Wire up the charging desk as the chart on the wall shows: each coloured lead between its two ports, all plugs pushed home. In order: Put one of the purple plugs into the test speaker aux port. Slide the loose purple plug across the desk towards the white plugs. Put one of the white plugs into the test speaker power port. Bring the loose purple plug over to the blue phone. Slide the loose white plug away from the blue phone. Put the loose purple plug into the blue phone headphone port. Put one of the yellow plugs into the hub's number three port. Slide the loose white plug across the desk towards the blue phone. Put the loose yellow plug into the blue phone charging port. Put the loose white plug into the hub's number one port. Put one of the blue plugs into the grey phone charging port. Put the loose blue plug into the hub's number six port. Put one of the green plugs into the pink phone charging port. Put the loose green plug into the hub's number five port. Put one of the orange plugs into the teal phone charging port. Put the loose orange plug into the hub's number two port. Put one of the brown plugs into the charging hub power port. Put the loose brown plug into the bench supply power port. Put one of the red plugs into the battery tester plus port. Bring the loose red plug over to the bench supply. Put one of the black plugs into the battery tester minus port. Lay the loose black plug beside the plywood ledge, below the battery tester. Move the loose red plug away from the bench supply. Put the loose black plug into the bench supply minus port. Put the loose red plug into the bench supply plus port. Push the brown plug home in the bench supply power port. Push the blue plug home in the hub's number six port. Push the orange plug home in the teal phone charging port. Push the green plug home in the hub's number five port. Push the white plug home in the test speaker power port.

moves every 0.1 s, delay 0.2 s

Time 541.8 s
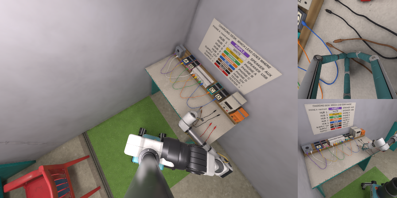C569 R599785322549581534434559454002t500492700i507502699m494503699e605726218

R480502489i501506502m498504502
R483502491i502507502
R486497492500499499500t500495500i507510502m493507502
R491487494501499497500t500491500i511513501m488510501
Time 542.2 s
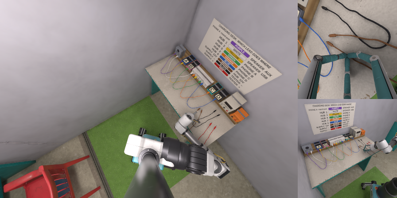C569 R592785319549580534434559454002t500492700i507503699m493503699e602728217

R495473495503498495500i512512501m488510501
R499459495505497493500i509508500m494503500
R501455494505496493500i501497499m501497499
R501460494505497493500i497494499m503496499
